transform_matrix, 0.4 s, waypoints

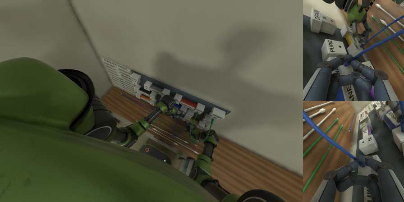R 472 -111 879, 38 83 -40, 54 15 83, 0, tips 0 4 141, 12 16 146, -12 -19 99. L 479 -19 1002, 37 -65 -67, -54 43 -72, 0, tips 0 2 140, 12 -11 145, -12 22 98. Base. Camera 88 31 1795, 43 24 -87, 48 -87 0
right matrix: -0.748 0.543 0.381 0.472 0.534 0.151 0.832 -0.111 0.395 0.826 -0.403 0.879; gripper: 0.000; thumb: 0.000 0.004 0.141; index: 0.012 0.016 0.146; middle: -0.012 -0.019 0.099
left matrix: -0.755 -0.540 0.372 0.479 -0.628 0.434 -0.646 -0.019 0.188 -0.722 -0.666 1.002; gripper: 0.000; thumb: 0.000 0.002 0.140; index: 0.012 -0.011 0.145; middle: -0.012 0.022 0.098
base: 0.000 0.000 0.000

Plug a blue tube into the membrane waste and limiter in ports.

right matrix: -0.744 0.542 0.390 0.491 0.541 0.146 0.828 -0.111 0.392 0.828 -0.402 0.881; thumb: 0.000 0.023 0.128; index: 0.012 -0.012 0.131; middle: -0.012 -0.022 0.098
left matrix: -0.754 -0.539 0.376 0.481 -0.630 0.432 -0.645 -0.018 0.185 -0.723 -0.666 1.001; thumb: 0.000 -0.008 0.135; index: 0.012 0.012 0.131
base: -0.001 0.000 0.000
